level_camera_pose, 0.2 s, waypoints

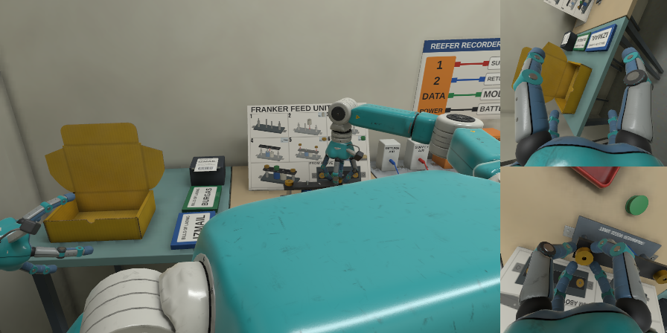R 261 451 935, 0 100 0, -91 0 42, 32, tips 0 -23 123, 23 0 123, 0 23 123, -23 0 123. L -366 349 517, 38 37 85, 87 19 -46, 126, tips 0 73 123, 73 0 123, 0 -73 123, -73 0 123. Base. Camera 532, -1 40 92, 100 3 0
R565613484500600500409500542032t500500500i500500500m500500500r500500500 L409587379538537585587519454126t500500500i500500500m500500500r500500500 B500500500

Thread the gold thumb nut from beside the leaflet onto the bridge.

R565613484500600500400500505034t500499500r499500500
